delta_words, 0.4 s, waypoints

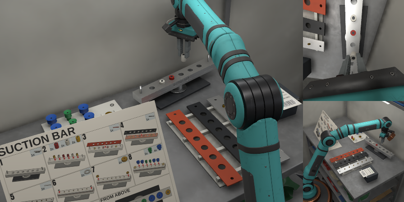R 92 694 1259, -1 100 0, -79 0 61, 18. Base. Camera 849, -3 59 81, 100 4 0

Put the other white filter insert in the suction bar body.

R right 29 down 45 away 18 tipaway 0 close 18 B500500500
